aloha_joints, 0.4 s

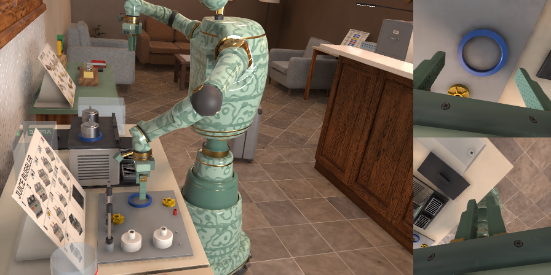R joints 122 80 -99 119 -123 129 -151, 360 -383 431, 0 0 -100, -57 -82 0, 14. L joints 71 58 -108 101 84 -65 70, 382 328 65, 0 1 -100, 1 -100 -1, 102. Torso joints 374. Base. Camera 528 1486 762, -28 -88 -38, -96 26 10
[1.235, 1.015, -1.893, 1.756, 1.461, -1.132, 1.227, 0.92, 2.136, 1.395, -1.729, 2.084, -2.150, 2.254, -2.631, 0.13, 0.374, 0.000, 0.000, 0.000]

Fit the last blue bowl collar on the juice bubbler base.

[1.161, 0.958, -1.889, 1.646, 1.426, -1.044, 1.165, 0.92, 2.137, 1.396, -1.729, 2.085, -2.151, 2.254, -2.632, 0.13, 0.374, 0.000, 0.000, 0.000]
